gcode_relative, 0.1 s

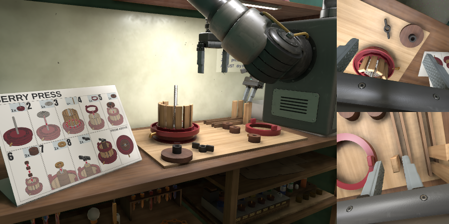R 579 -386 955, 7 37 -93, 98 -20 -1, 32. L 362 134 1132, 0 0 -100, 0 100 0, 110. Base. Camera -278 831 1169, 77 -60 -20, -61 -79 2

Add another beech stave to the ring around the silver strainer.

T1 G91 G1 X0.2 Y-0.6 Z-9.9
